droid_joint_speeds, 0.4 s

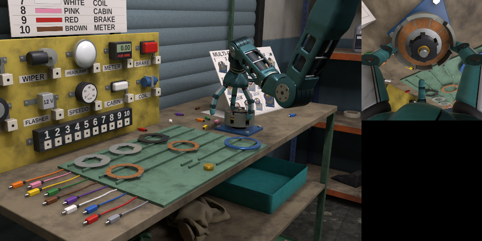R joints 22 18 104 -19 -89 -142, 480 -179 70, 7 10 -99, -45 89 6, 125, tips 0 -65 153, 63 37 152, -64 37 153. Torso joints 728. Base. Camera -205 1055 414, 57 -78 -26, -80 -60 1

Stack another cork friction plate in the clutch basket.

[0.00, 0.00, 0.00, 0.00, 0.00, 0.00, 0.16, 0.000, -0.030, -0.001, 0.014, 0.007, 0.003, 0.000, 0.000, 0.000, 0.000, 0.000, 0.000, 0.000]
